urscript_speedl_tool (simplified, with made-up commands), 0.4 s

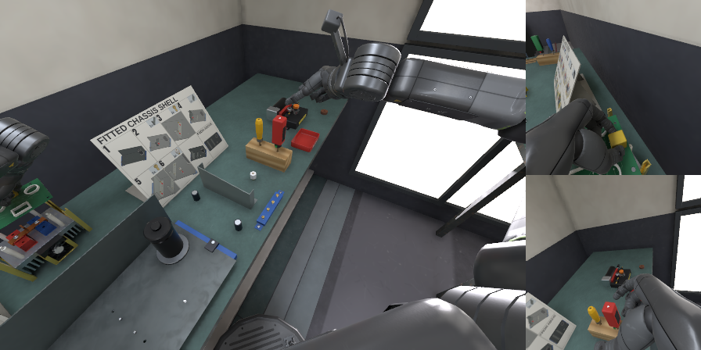R 88 248 522, -67 64 38, 49 0 87, 47, tips 15 4 125, 15 89 125, 6 44 74, -10 40 66, -21 39 60. L -666 418 333, -42 85 33, 61 -1 79, 6, tips 16 -33 124, 15 -64 125, 7 -45 63, -10 -43 56, -22 -42 51. Base. Head -16 47. Camera 631, 0 73 68, 100 1 0

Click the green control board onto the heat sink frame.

right: speedl(in_tool([0.000, 0.000, 0.000, 0.00, 0.00, 0.00]), a=5)
right: rq_move(130)
right: set_thumb([0.000, 0.000, 0.000])
right: set_index([0.000, 0.000, 0.000])
right: set_middle([0.000, 0.000, 0.000])
right: set_ring([0.000, 0.000, 0.000])
right: set_little([0.000, 0.000, 0.000])
left: speedl(in_tool([-0.022, -0.109, 0.104, 0.26, -0.03, -0.40]), a=5)
left: rq_move(255)
left: set_thumb([0.000, 0.000, 0.000])
left: set_index([0.000, 0.000, 0.000])
left: set_middle([0.000, 0.000, 0.000])
left: set_ring([0.000, 0.000, 0.000])
left: set_little([0.000, 0.000, 0.000])
set_base([0.000, 0.000, 0.000])
set_head([0.00, 0.00])
